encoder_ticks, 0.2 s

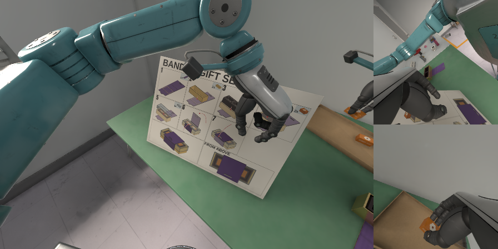R joints 95 48 -62 79 41 -103 76, 650 -427 121, -1 0 -100, 52 -85 0, 21, tips 15 28 124, 21 64 125, 4 63 126. L joints 111 14 -76 94 116 -71 -29, 422 -74 179, -2 -3 -100, 36 93 -3, 8, tips 15 -30 125, 15 -63 126, 6 -44 74. Torso joints 165. Base. Camera 211 19 414, 65 15 -74, 22 -98 0
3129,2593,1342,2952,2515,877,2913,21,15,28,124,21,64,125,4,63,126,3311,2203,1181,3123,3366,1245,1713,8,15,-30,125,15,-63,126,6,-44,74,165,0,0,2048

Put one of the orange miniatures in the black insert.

3128,2596,1343,2955,2516,878,2913,7,15,31,124,21,64,125,4,61,125,3312,2202,1181,3124,3365,1246,1716,9,15,-29,125,15,-63,126,6,-44,74,165,-10,-7,2014
